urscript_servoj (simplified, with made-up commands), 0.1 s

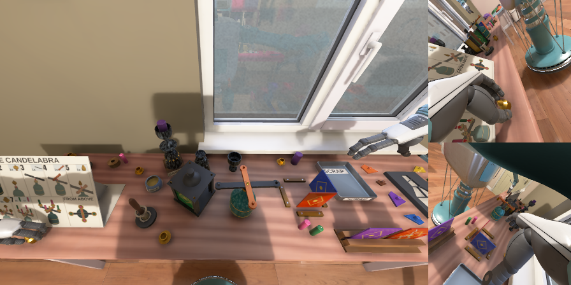R joints 81 64 -49 53 108 -115 -95, 458 -494 244, -7 3 -100, -6 100 4, 96, tips 15 -36 106, 21 130 107, 4 130 108. L joints 51 84 -86 52 154 -73 -130, 298 610 23, 0 0 -100, -33 94 0, 34, tips 15 -22 125, 21 -71 126, 4 -71 126. Torso joints 241. Base. Head 0 44. Camera 178 0 578, 72 0 -69, 0 -100 0
right: servoj([1.4153, 1.1111, -0.8637, 0.9214, 1.8930, -2.0107, -1.6660])
right: rq_move(0)
right: set_thumb([0.015, -0.036, 0.106])
right: set_index([0.021, 0.130, 0.107])
right: set_middle([0.004, 0.130, 0.108])
left: servoj([0.8882, 1.4736, -1.4938, 0.9000, 2.6813, -1.2787, -2.2707])
left: rq_move(165)
left: set_thumb([0.015, -0.022, 0.125])
left: set_index([0.021, -0.071, 0.126])
left: set_middle([0.004, -0.071, 0.126])
set_torso([0.241])
set_base([0.000, 0.000, 0.0000])
set_head([0.0007, 0.7653])

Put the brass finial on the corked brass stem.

right: set_thumb([0.016, -0.036, 0.106])
left: servoj([0.8885, 1.4644, -1.4928, 0.8825, 2.6776, -1.2902, -2.2801])
left: rq_move(194)
left: set_thumb([0.015, -0.029, 0.125])
left: set_index([0.021, -0.065, 0.126])
left: set_middle([0.004, -0.065, 0.126])
